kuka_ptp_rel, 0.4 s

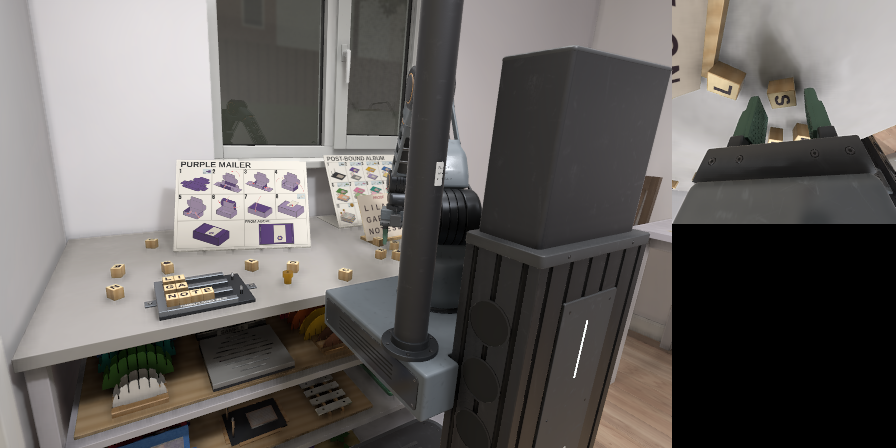R joints 26 29 113 1 37 15, 437 -183 774, 0 1 -100, -67 -74 -1, 47. Torso joints 388. Base. Camera -454 525 1119, 85 -47 -26, -48 -88 3

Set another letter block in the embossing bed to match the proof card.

PTP_REL {A1 -0.02, A2 1.10, A3 -0.22, A4 0.03, A5 -0.56, A6 0.10}
GRIP(23.2)
